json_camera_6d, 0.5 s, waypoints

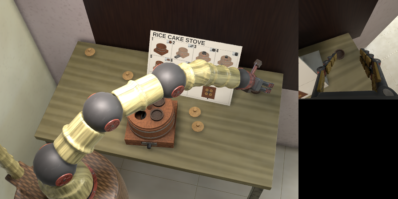R 495 -71 1705, 54 3 84, 75 43 -50, 78. Base. Camera 2368, -8 -53 -85
{"arm": {"position": [0.495, -0.071, 1.705], "rotation": [0.379, -0.900, -0.214, 0.749, 0.434, -0.501], "gripper": 0.078}, "base": [0.000, 0.000, 0.000]}

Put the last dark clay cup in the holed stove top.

{"arm": {"position": [0.504, -0.064, 1.790], "rotation": [0.142, -0.944, -0.296, 0.878, 0.258, -0.403], "gripper": 0.078}, "base": [0.000, 0.000, 0.000]}
